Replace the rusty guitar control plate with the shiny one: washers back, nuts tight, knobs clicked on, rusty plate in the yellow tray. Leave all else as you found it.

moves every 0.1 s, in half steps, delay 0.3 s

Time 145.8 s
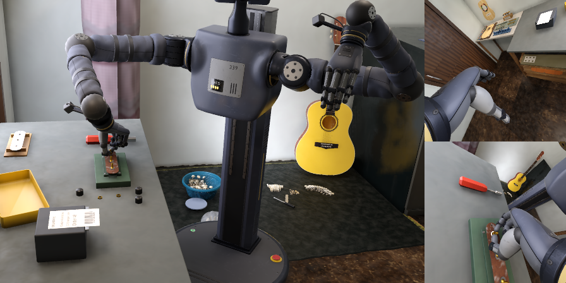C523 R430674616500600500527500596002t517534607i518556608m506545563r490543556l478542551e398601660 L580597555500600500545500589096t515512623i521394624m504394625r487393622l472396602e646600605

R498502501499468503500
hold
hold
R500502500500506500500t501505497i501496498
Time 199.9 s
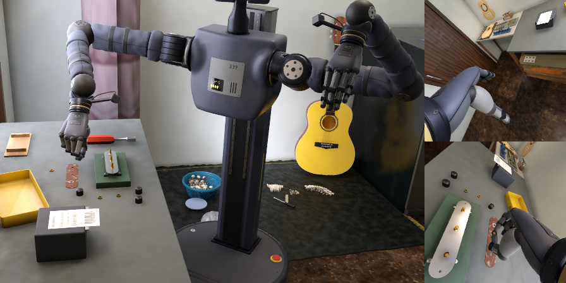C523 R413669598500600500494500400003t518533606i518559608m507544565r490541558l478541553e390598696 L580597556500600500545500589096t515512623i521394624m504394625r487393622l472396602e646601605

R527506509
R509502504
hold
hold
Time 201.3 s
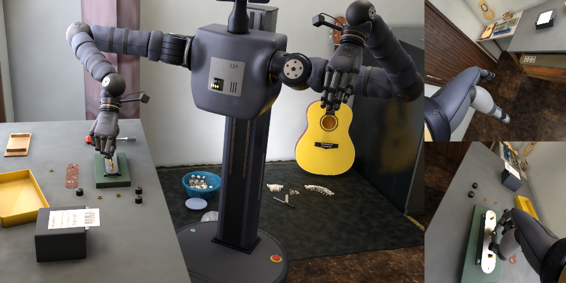C523 R431671604500600500489500401003t518533606i518559608m507544565r490541558l478541553e390599692 L580597556500600500545500589096t515512623i521394624m504394625r487393622l472396602e646601605

R498512501
R500508500
R500506500
R500504500
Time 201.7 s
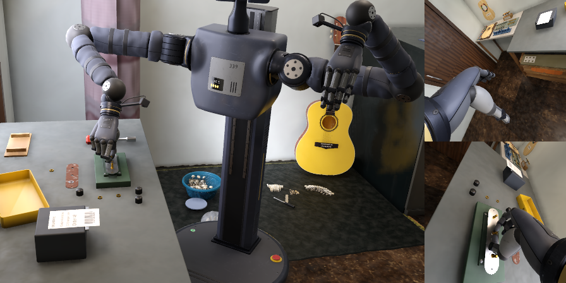C523 R431674604500600500490500401003t518533606i518559608m507544565r490541558l478541553e390601692 L580597556500600500545500589096t515512623i521394624m504394625r487393622l472396602e646601605

hold
hold
Rt500501500i501498499
Rt499500500i500499500
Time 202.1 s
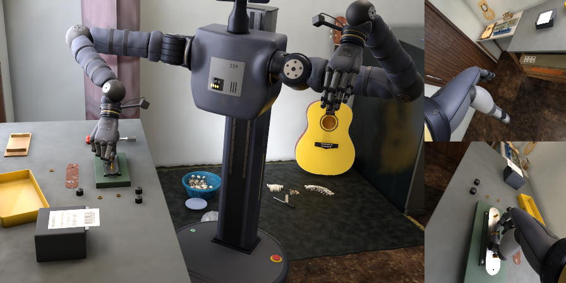C523 R431675604500600500489500401003t518533606i518559608m507544565r490541558l478541553e390601691 L580597556500600500545500589096t515512623i521394624m504394625r487393622l472396602e646601605

Rt500498500i500502500
Rt500497500i499503500
Rt500495500i499505500
Rt500497500i499505500
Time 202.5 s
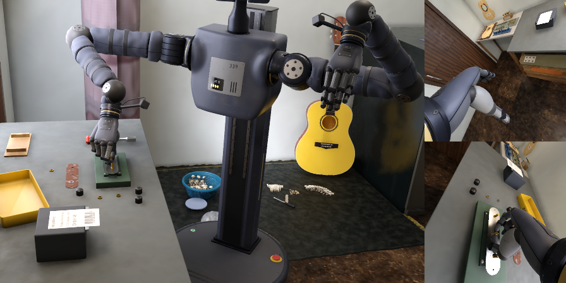C523 R431675604500600500489500401004t517533607i518559608m507544565r490541558l478541553e390601691 L580597556500600500545500589096t515512623i521394624m504394625r487393622l472396602e646601605

hold
Ri499503501
R500488500
R500470500
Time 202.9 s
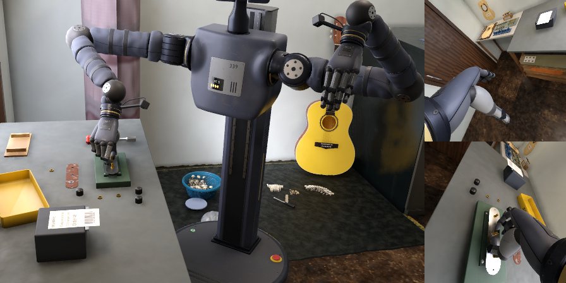C523 R431675604500600500489500401011t517529606i518564607m507544565r490541558l478541553e390601691 L580597556500600500545500589096t515512623i521394624m504394625r487393622l472396602e646601605

R492458495m500499503r500500502l500500502e503478508
R479458482m500499506r500500504e502476503
R461468468i500500499m500500506l501497503e503482493
R441482452m499500505r500500504l501498503e502486485
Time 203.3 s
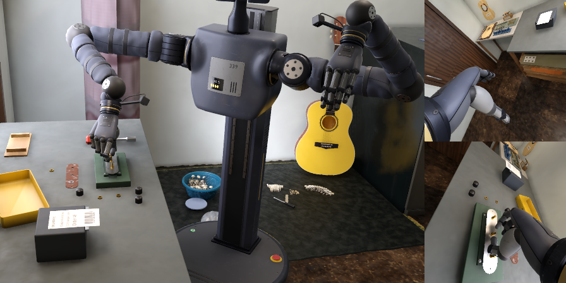C523 R431671603500600500489500401011t518529606i517565608m507544565r490541558l478541553e390600692 L580597555500600500545500589096t515512623i521394624m504394625r487393622l472396602e646601605

R431496442m499500504r500500502l500500503e504492472
R429504440r500500502l500501503e503496467
R434518447r500500502l500500502e502504466
R445540457e503512463
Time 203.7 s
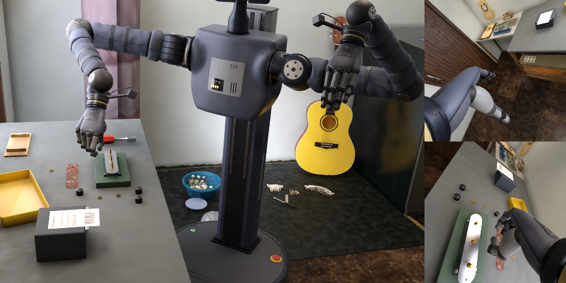C523 R421665595500600500489500401011t518529606i517565608m506543572r490541563l479539556e391596691 L580597556500600500545500589096t515512623i521394624m504394625r487393622l472396602e646600605

R463552471r500499501l501500501
R483546487r500499501l501500501
R495530496
R500512500
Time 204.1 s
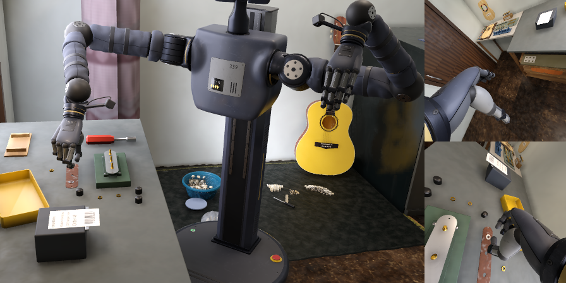C523 R407673584500600500490501401011t518529606i517566607m506543574r490541565l478539559e392597682 L580597555500600500545500589096t515512623i521394624m504394625r487393622l472396602e646600605

R501502502
hold
hold
R500500500
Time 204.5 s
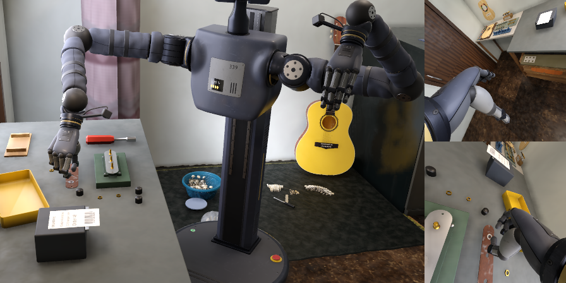C523 R406677583500600500489500401011t518529606i517566607m506543574r490540566l479539560e392599680 L580597556500600500545500589096t515512623i521394624m504394625r487393622l472396602e646600605

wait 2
R497502502
R495506503
R495516503
R498526501
R500528500
R500524500
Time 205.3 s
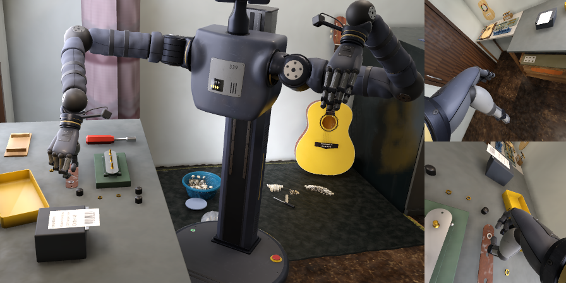C523 R406678584500600500489500401011t518529606i517566607m506543574r490540566l479539560e391600681 L580597556500600500545500589096t515512623i521394624m504394625r487393622l472396602e646600605

R500518500
R500512500
R500506500
hold
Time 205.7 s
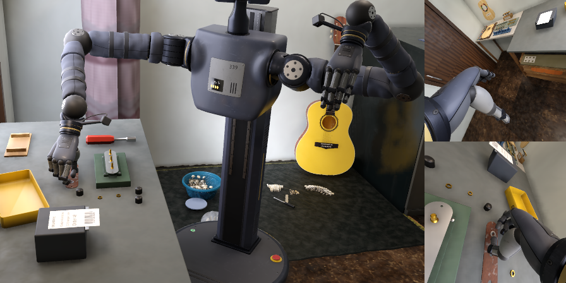C523 R405684584500600500489500401011t518529606i517566607m506543574r490540566l479539560e392603679 L580597555500600500545500589096t515512623i521394624m504394625r487393622l472396602e646600605

Ri500499501
hold
Rt500504500i500497501
Rt500505500i500496500
Ri500495500
Ri500495500
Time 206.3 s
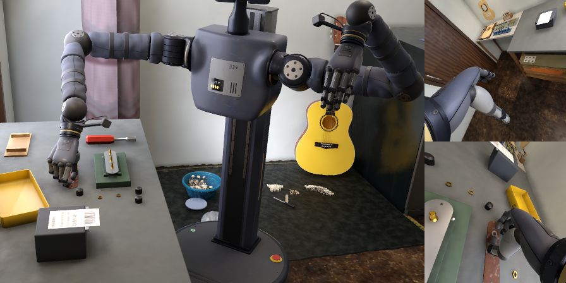C523 R405684583500600500489500401010t517529606i518565607m506543574r490540566l479539560e392603679 L580597556500600500545500589096t515512623i521394624m504394625r487393622l472396602e646600605

hold
Rt500501500i500496500
Rt500499500i500500501
Rt500500499i500498499m500500499r500500499l500500499
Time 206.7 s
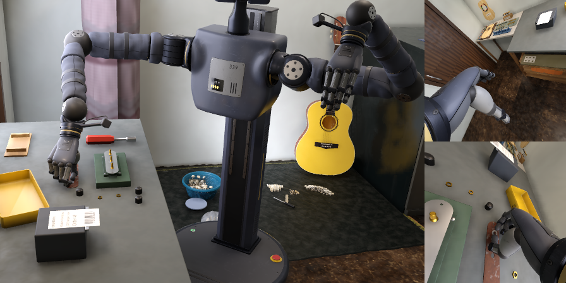C523 R405684583500600500489500401003t517534606i518560607m506543574r490540566l479539560e392603679 L580597556500600500545500589096t515512623i521394624m504394625r487393622l472396602e646600605

Rt500502498m500500497r500500497l500500497
R499498503t501503499i501496499
R499492503m500500497r500500497
R500486500t500503499m500500497r500500497l501500498
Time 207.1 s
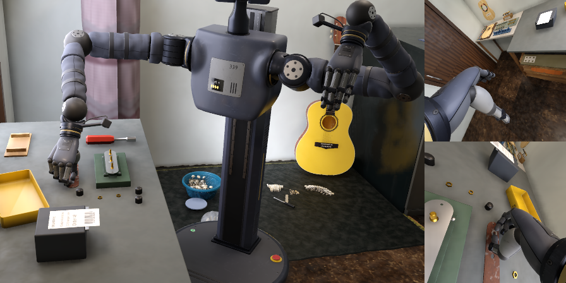C523 R405684583500600500490500401003t517533606i518559607m506543573r490540565l479539559e392603679 L580597556500600500545500589096t515512623i521394624m504394625r487393622l472396602e646600605

R502478499t500504498i500496498m500500497l501501498e501482502
R504464500m500500497r500500497l501501498
R511450503m500500497l500500498
R527444509
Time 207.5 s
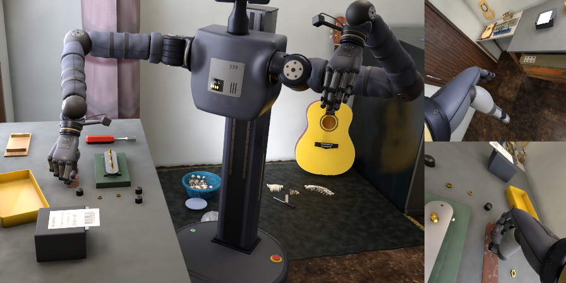C523 R405681584500600500489500401003t518533606i519558608m506543569r490540561l479540556e392601680 L580597556500600500545500589096t515512623i521394624m504394625r487393622l472396602e646600605

R549444514m500501498r500501498l500501498
R568462521t500502499i501497499r500502499l500501499
R579484524m500501501r500502500l500501500
R580496523r500501501l500500501
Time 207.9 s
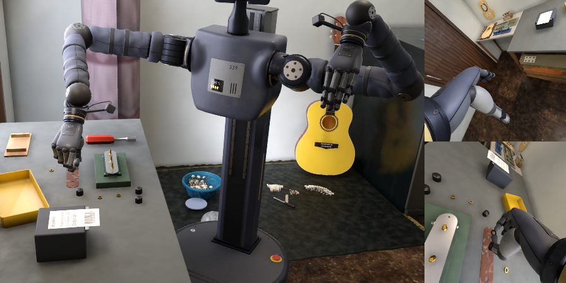C523 R410671585500600500489500401002t518534606i518558608m506543566r490540559l479540554e391598682 L580597556500600500545500589096t515512623i521394624m504394625r487393622l472396602e646600606

R578504522t500503499e503496482
R557506516i500496498
R535506511t500504499
R518506505t500504498m500500499r499500499l500500499
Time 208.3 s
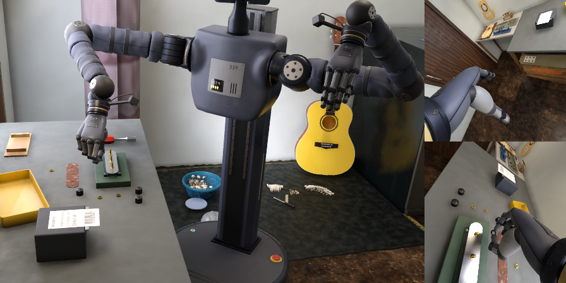C523 R427668590500600500489500401003t518533606i519558608m506544567r490542559l479541554e392596683 L580597556500600500545500589096t515512623i521394624m504394625r487393622l472396602e646600606

Ri501496498
hold
hold
hold
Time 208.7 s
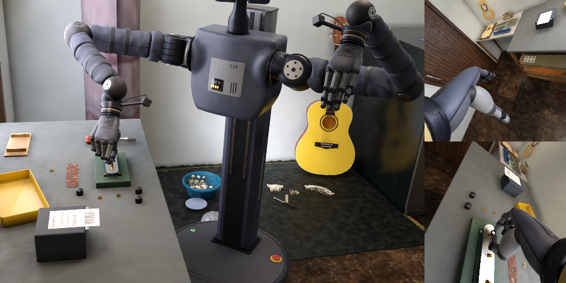C523 R434669592500600500489500401003t518533607i518558608m506544566r490542559l478541553e392596680 L580597556500600500545500589096t515512623i521394624m504394625r487393622l472396602e646601605

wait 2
R498502501
R497506502
R497510502
R498514501
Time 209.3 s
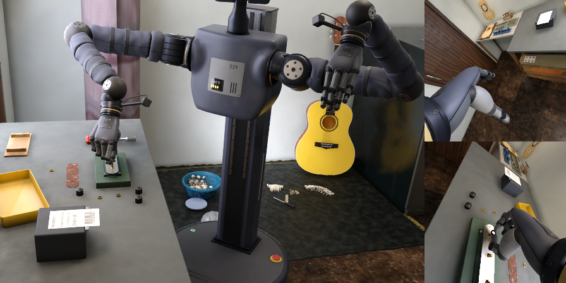C523 R434669592500600500489500401003t518533607i519558608m506544566r490542558l478541553e392596680 L580597556500600500545500589096t515512623i521394624m504394625r487393622l472396602e646600605

R500516500
R500514500
R500512500
R500512500
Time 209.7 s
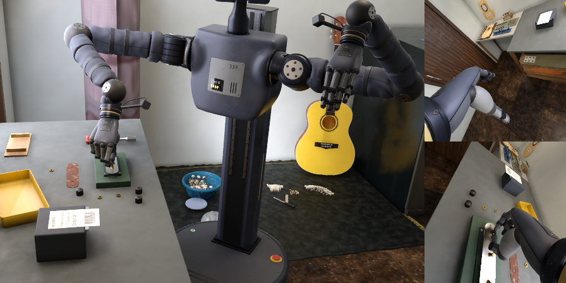C523 R433672592500600500489500401003t518533607i519558608m506544566r490542558l478541553e392598680 L580597556500600500545500589096t515512623i521394624m504394625r487393622l472396602e646600605

R500510500
R500506500
R500504500
hold
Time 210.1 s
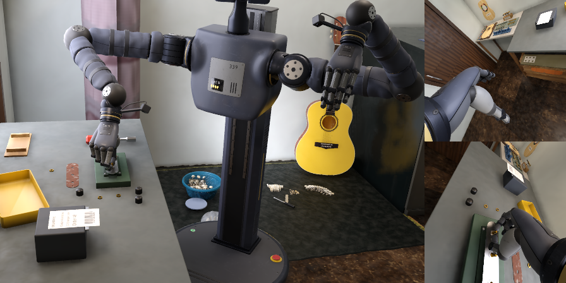C523 R433675592500600500489500401003t518533607i519558608m506544566r490542558l478541553e392599679 L580597556500600500545500589096t515512623i521394624m504394625r487393622l472396602e646600605

hold
Rt500502499i500498499
Rt500499500i500499500
Rt500498500i500502500
Rt500497500i500503500
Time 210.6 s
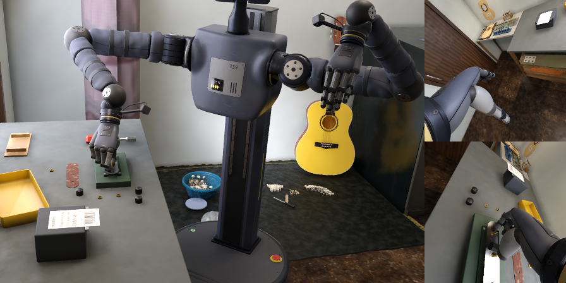C523 R433675592500600500489500401003t518533607i519558608m506544566r490542558l478541553e392599679 L580597556500600500545500589096t515512623i521394624m504394625r487393622l472396602e646600605

Rt500496500i500505500
R500500500t500498500
Ri499504500
hold
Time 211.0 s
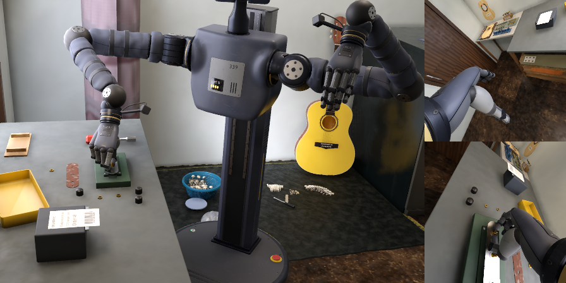C523 R433675592500600500489500401005t518532607i519559607m506544566r490542558l478541553e392600679 L580597556500600500545500589096t515512623i521394624m504394625r487393622l472396602e646600605

R500488500i499502501
R500468500
R500454493500494500500m500499504r500499503l500499502e501472506
R499452479500484500500m500499505r501498503l501498503e505468497
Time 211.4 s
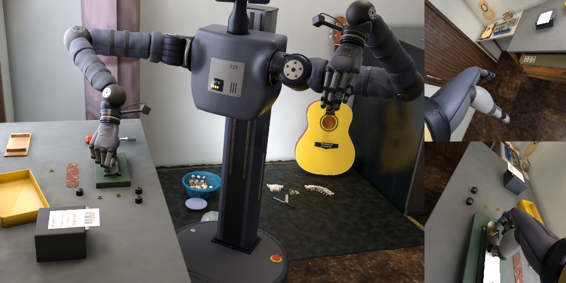C523 R433675592500600500489500401010t518530606i518563607m506544566r490542558l478541553e392600679 L580597556500600500545500589096t515512623i521394624m504394625r487393622l472396602e646600605

R497462457500474500500i500500499m500500506r501497504l501498503e509472478
R494476430500464500500m500500505r500499503l501499503
R492490413500456500500m500500502
R492506408500452500500m500500502r500500502
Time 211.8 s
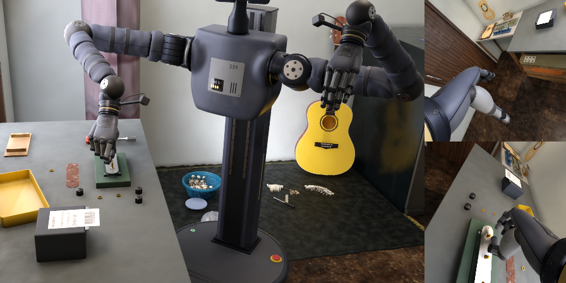C523 R433667590500600500495500400010t518530607i517565608m506543569r490541560l478540555e392595680 L580597556500600500545500589096t515512623i521394624m504394625r487393622l472396602e646600605

R495528421500454500500r500500502l500500502
R497554443498458501500
R496562467497466499500r500501501
R497550488499476498500r500501501
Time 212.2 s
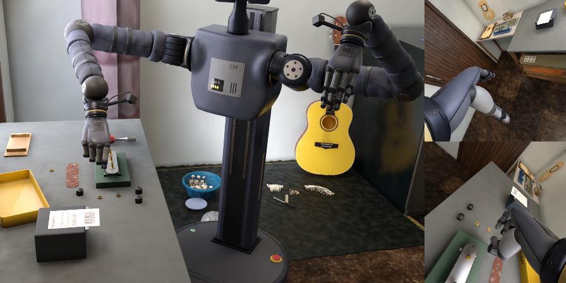C523 R432665570500600501531501405010t518529607i518565608m506543573r490539564l479539558e397596663 L580597555500600500545500589096t515512623i521394624m504394625r487393622l472396602e646600605

R499530498498486501500
R500514500
hold
R500500500500500500500
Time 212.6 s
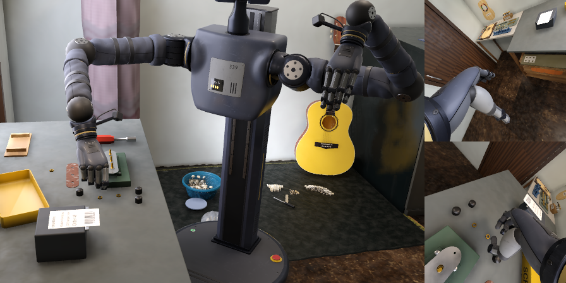C523 R431676564501600500551500414010t518529607i518565608m506543574r490540565l479539559e399607657 L580597555500600500545500589096t515512623i521394624m504394625r487393622l472396602e646600605

hold
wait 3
R501514502
R501526502
R501530502
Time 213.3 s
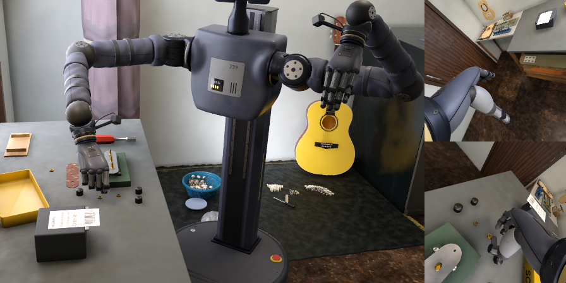C523 R431677564500600500552500415010t518529607i518565608m506543574r490540566l479539559e399607657 L580597556500600500545500589096t515512623i521394624m504394625r487393622l472396602e646600605

R500526500e502506496
R500520500
R500512500
R500506500
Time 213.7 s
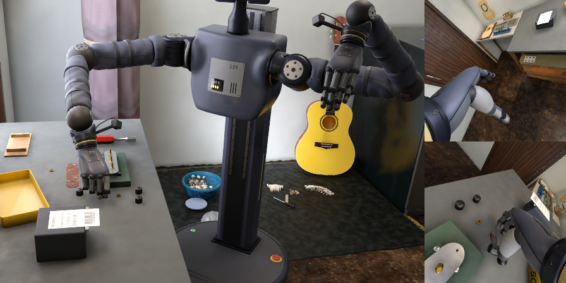C523 R431682564500600500552500415010t518529607i518565608m506543574r490540566l479539559e399610657 L580597556500600500545500589096t515512623i521394624m504394625r487393622l472396602e646600605

hold
Ri500499501
hold
Rt500504500i501496501
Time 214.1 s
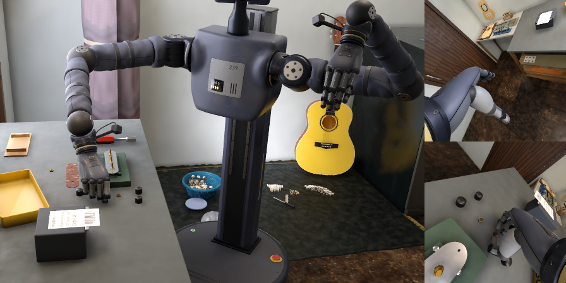C523 R431685564500600500552500415010t518529606i518564607m506543574r490540566l479539559e400610656 L580597556500600500545500589096t515512623i521394624m504394625r487393622l472396602e646600606

Rt500505500i501495500
hold
Ri500495500
Ri500496501
Rt500501500i500496501
Rt500498500i500499500
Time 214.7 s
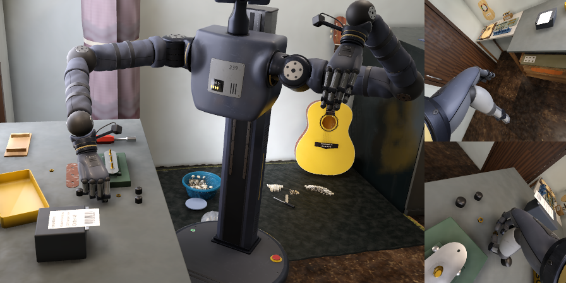C523 R431685564500600500552500415003t518534606i519560607m506543574r490540566l479539559e400610656 L580597556500600500545500589096t515512623i521394624m504394625r487393622l472396602e646600606

Rt500501498i500498498m500500499r500500499
Rt500502498i500497498m500500497r500500497l501501498
R498498501t500504498
R498492501i501496499m500500497r500500497l501500497
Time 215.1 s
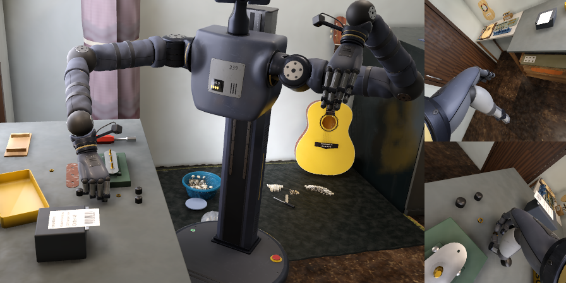C523 R432685564500600500552500415002t518533606i519557608m506543574r490540566l479539559e400610656 L580597556500600500545500589096t515512623i521394624m504394625r487393622l472396602e646600606

R500486500t501504498i501495498m500500497r500500497l500500498
R500480500500496500500m500500497l500500498
R500472500500474500500t501505498m500500497r500500497l500500498
R499464503500450500500
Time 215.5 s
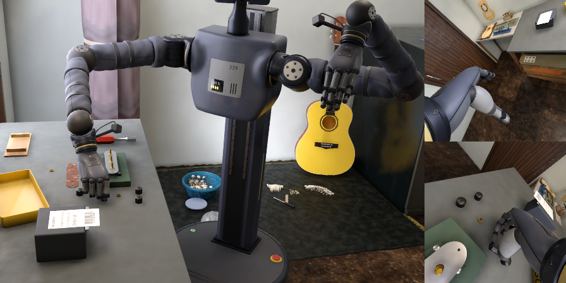C523 R431683564500600500552500415001t518534606i519557608m506544570r490540562l479539556e400610656 L580597555500600500545500589096t515512623i521394624m504394625r487393622l472396602e646600606

R501460506500430500500t500505498m500500497r500501497l501501498e515512472
R502456511500416500500e526504458 Le498504497
R505456516500412500500m500500497r500501498l500501498e532502449
R505464523502410499500e539498445
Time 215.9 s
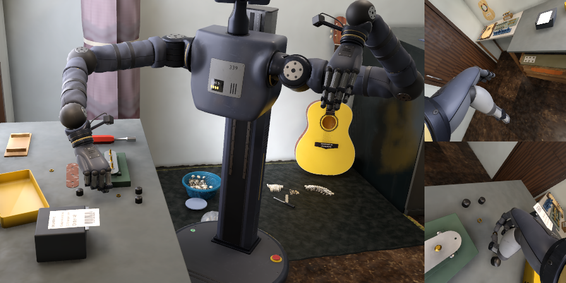C523 R431677564500600500573500431001t518534606i519557608m506544567r490540559l479539554e400611655 L580597556500600500545500589096t515512623i521394624m504394625r487393622l472396602e646600606

R505472530502410499500e540494447
R504478533501410502500m500501499r499501499l500501499e540490454
R505488537501410502500e537490460
R506494539501410502500e532492468
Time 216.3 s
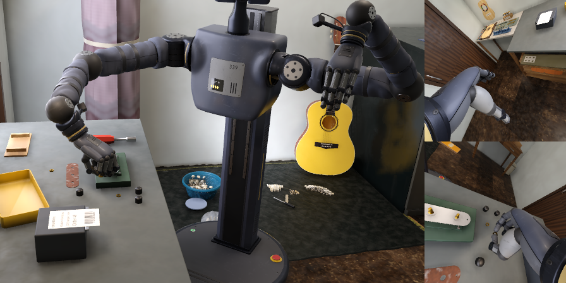C523 R432668568500600500600500492001t518534606i519557608m506544564r491541557l479540552e406612646 L580597555500600500545500589096t515512623i521394624m504394625r487393622l472396602e646601605

R505498542501412502500r500501499e523492476
R505500542501412502500e515488483
R504502545501410502500e507480489
R504502545501410502500e501470502
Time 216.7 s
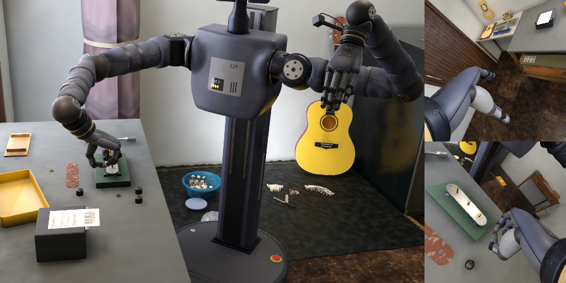C523 R433665578501600499577500564002t518534606i519557608m506545563r490542556l478541551e414609636 L580597555500600500545500589096t515512623i521394624m504394625r487393622l472396602e645601605

R504504545501412502500e499458503
R504510545501418502500e495460508
R504514533501436502500
R503514519500458500500
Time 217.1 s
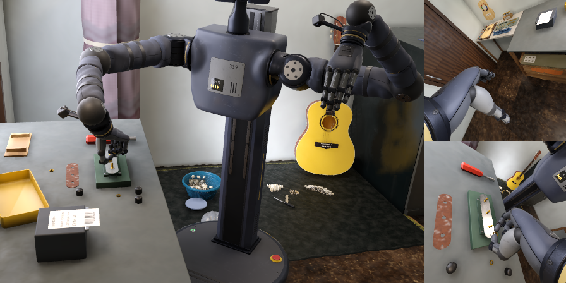C523 R434666586500600499527501596002t518534606i519557608m506545563r490542556l478541551e415605636 L580597555500600500545500589096t515512623i521394624m504394625r487393622l472396602e646600605

R501510509502478499500
hold
hold
R503500501500500500500
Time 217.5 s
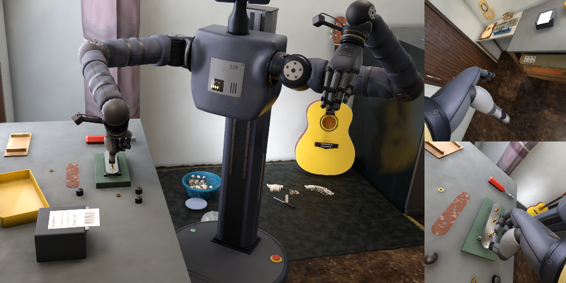C523 R435669593500600500484500599002t518534606i519557608m506545563r490542556l478541551e414601637 L580597556500600500545500589096t515512623i521394624m504394625r487393622l472396602e646600605

hold
R500500500
hold
hold
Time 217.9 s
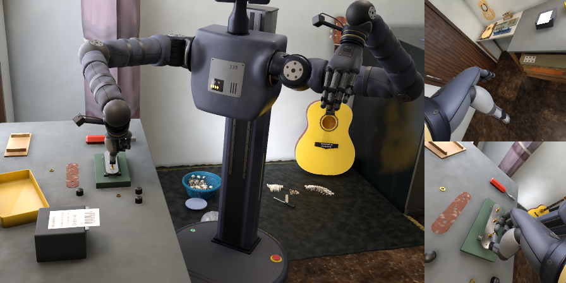C523 R435669593500600500483500599002t518534606i519557608m506545563r490542556l478541551e414601637 L580597556500600500545500589096t515512623i521394624m504394625r487393622l472396602e646600605

R497504499
R494508499
R496510500
R498510501
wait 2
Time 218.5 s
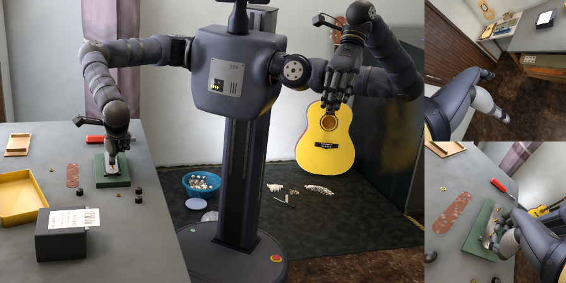C523 R435670593500600500483500599002t518534606i519557608m506545563r490542556l478541551e414602637 L580597556500600500545500589096t515512623i521394624m504394625r487393622l472396602e646600605

hold
R500506500
R500514500
R500514500
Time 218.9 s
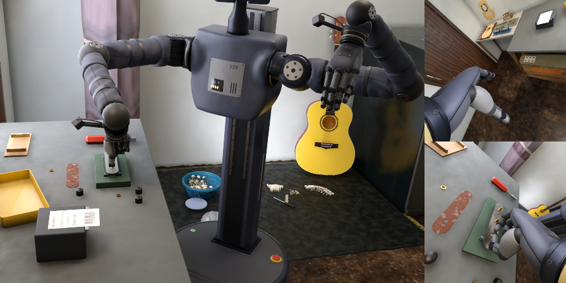C523 R435671593500600500483500599002t518534606i519557608m506545563r490542556l478541551e414602637 L580597556500600500545500589096t515512623i521394624m504394625r487393622l472396602e646600605

R500510500
R500506500
hold
hold
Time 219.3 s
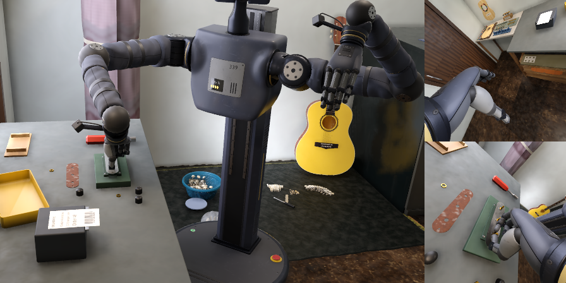C523 R435674593500600500483500599002t518534606i519557608m506545563r490542556l478541551e414603637 L580597555500600500545500589096t515512623i521394624m504394625r487393622l472396602e646601605

hold
R500504500500520500500t501506498i501494497
R501504502500542500500t501507497i501493496r500501500e494504506
R501504502500570500500
R503504501500596500500
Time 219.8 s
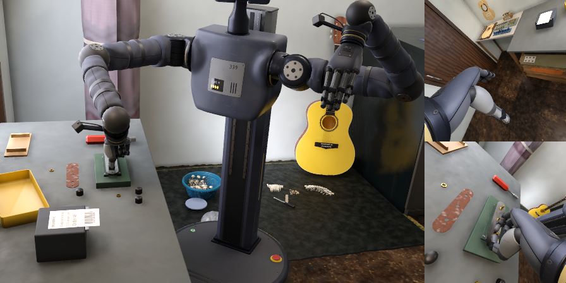C523 R435674593500600500489500599002t518534606i519557608m506545563r490542556l478541551e414604637 L580597556500600500545500589096t515512623i521394624m504394625r487393622l472396602e646601605

R502504499499606498500e463514540
R500504500499608498500
R502504499500610500500e452506563
R501504497502610499500
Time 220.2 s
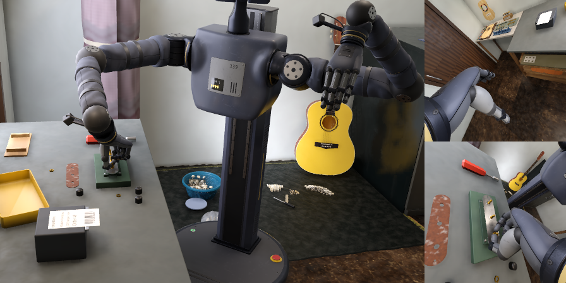C523 R435674593500600500552500586002t518534606i518557608m506545563r490543556l478541551e409606642 L580597556500600500545500589096t515512623i521394624m504394625r487393622l472396602e646601605

R499504498499608498500e451498583
R499504498499608498500
R499504498500610500500e464486589
R499504498500608500500
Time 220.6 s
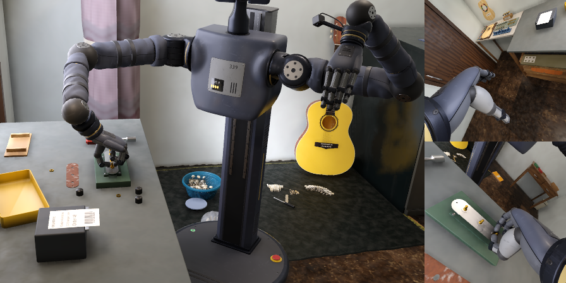C523 R435674592499600500598501520002t518534606i519557608m506545563r490543556l478541551e399607658 L580597556500600500545500589096t515512623i521394624m504394625r487393622l472396602e646601605

R499504498499594498500e483472563
R497504499499582498500
R497504499499574498500e498452527
R497504499499564498500
